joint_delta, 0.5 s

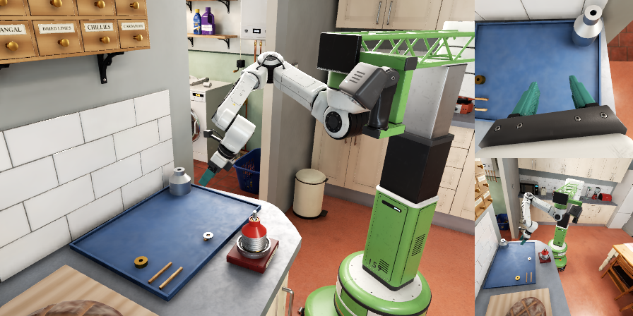R joints 88 109 -104 127 -118 68 98, 688 -261 162, 36 -41 -84, -75 -66 0, 60. Torso joints 503. Base. Camera 1120 692 689, -46 -79 -40, -87 50 1

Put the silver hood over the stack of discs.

R572487460317554356269500 B500500500
